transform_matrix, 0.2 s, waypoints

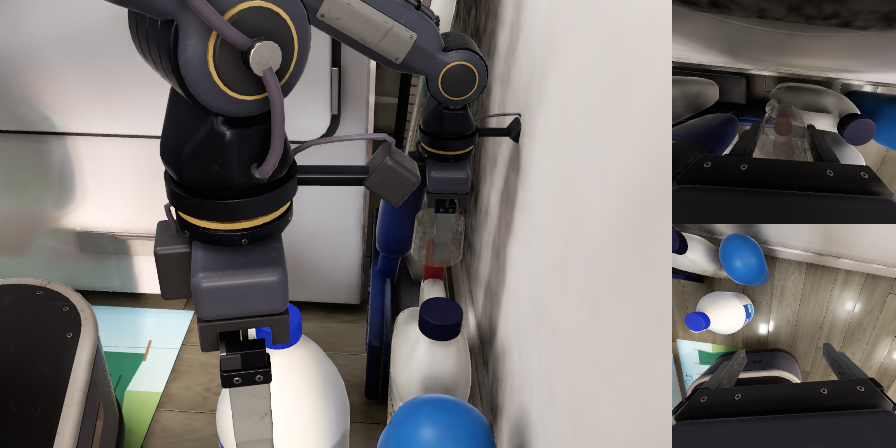R 416 -182 454, 0 0 -100, 0 -100 0, 110. L 670 184 296, 2 0 -100, -23 -97 -1, 64. Camera 421 -491 765, 14 83 -54, 99 -16 0
right matrix: 1.000 0.000 -0.002 0.416 0.000 -1.000 0.001 -0.182 -0.002 -0.001 -1.000 0.454; gripper: 0.110
left matrix: 0.973 -0.228 0.024 0.670 -0.228 -0.974 0.002 0.184 0.023 -0.008 -1.000 0.296; gripper: 0.064

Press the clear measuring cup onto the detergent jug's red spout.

right matrix: 1.000 0.000 -0.002 0.416 0.000 -1.000 0.003 -0.182 -0.002 -0.003 -1.000 0.453
left matrix: 0.974 -0.227 0.025 0.670 -0.227 -0.974 0.002 0.185 0.024 -0.008 -1.000 0.275; gripper: 0.058
